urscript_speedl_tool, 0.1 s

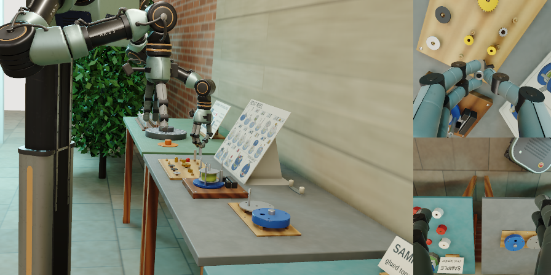R -105 170 1148, 3 100 0, -30 1 95, 126, tips 0 -75 146, 12 74 147, -12 74 147. L 5 384 1997, 0 100 0, 76 0 65, 0, tips 0 9 146, 12 -9 147, -12 -7 147. Base. Camera 519, 1 18 98, 100 -7 0

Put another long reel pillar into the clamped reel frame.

speedl(in_tool([0.000, 0.000, 0.000, 0.00, 0.00, 0.00]), a=5) # right
rq_move(0) # right
set_thumb([0.000, 0.000, 0.000]) # right
set_index([0.000, 0.000, 0.000]) # right
set_middle([0.000, 0.000, 0.000]) # right
speedl(in_tool([-0.190, -0.145, -0.076, 0.00, 0.00, 0.00]), a=5) # left
rq_move(255) # left
set_thumb([0.000, 0.000, 0.000]) # left
set_index([0.000, 0.000, 0.000]) # left
set_middle([0.000, 0.000, 0.000]) # left
set_base([0.000, 0.000, 0.00])
